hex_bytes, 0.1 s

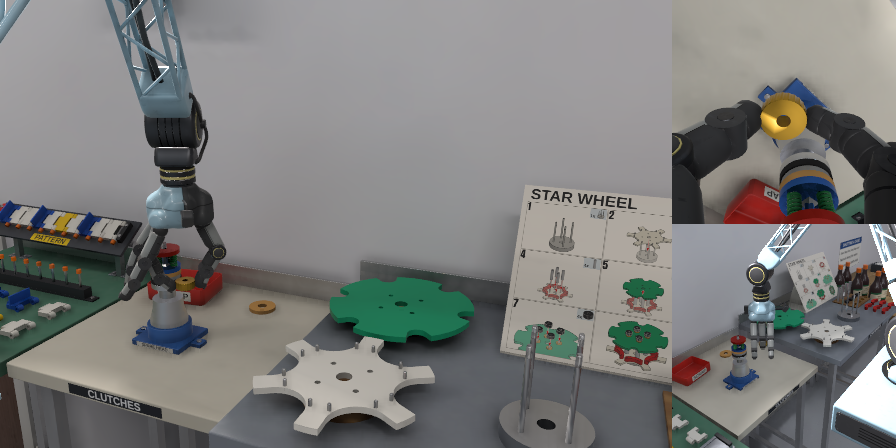R -269 433 1066, 0 100 0, -95 0 -30, 29, tips 0 -28 176, 30 102 174, 0 25 178, -30 94 176. Base. Camera 595, 0 29 96, 100 -1 0

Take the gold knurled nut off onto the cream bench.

83D7EA912800800800E73800800800800800800800800800800800800800800800
